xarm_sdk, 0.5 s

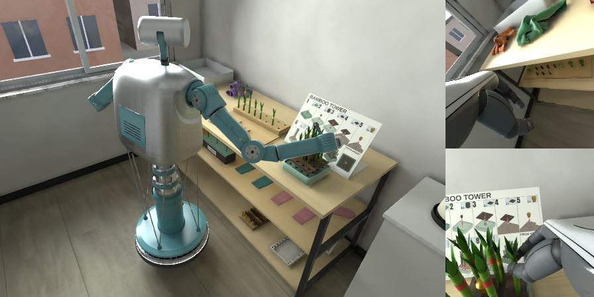R 386 -686 185, 47 54 -70, 77 -63 3, 1, tips 16 35 124, 16 56 125, 6 45 63. L 325 500 58, 0 0 -100, -82 -57 0, 12, tips 15 -27 124, 15 -67 125, 6 -43 74. Base. Camera -726 -954 879, 65 50 -57, 62 -78 2
right.set_servo_cartesian([385.8, -685.5, 185.0, 177.5, -45.2, 52.5])
right.set_gripper_position(8)
right.move_thumb(16.2, 34.8, 124.0)
right.move_index(16.2, 56.3, 125.3)
right.move_middle(6.5, 45.0, 62.9)
left.set_servo_cartesian([324.9, 499.9, 58.4, -179.9, -0.3, -55.1])
left.set_gripper_position(110)
left.move_thumb(15.4, -27.5, 124.1)
left.move_index(15.2, -66.8, 125.5)
left.move_middle(6.2, -43.1, 73.6)
base.move(0.0, 0.0, 0.0)

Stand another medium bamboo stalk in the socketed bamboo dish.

right.set_servo_cartesian([385.6, -685.2, 173.1, 176.8, -45.5, 52.8])
right.set_gripper_position(0)
right.move_thumb(16.2, 45.8, 121.1)
right.move_index(17.0, 46.6, 122.2)
right.move_middle(6.5, 45.1, 62.9)
left.set_servo_cartesian([324.9, 499.9, 58.3, -179.9, -0.2, -55.1])
left.set_gripper_position(112)
left.move_thumb(15.5, -27.7, 124.1)
left.move_index(15.1, -65.6, 125.5)
left.move_middle(6.1, -43.3, 73.9)
base.move(0.0, -0.1, 0.0)
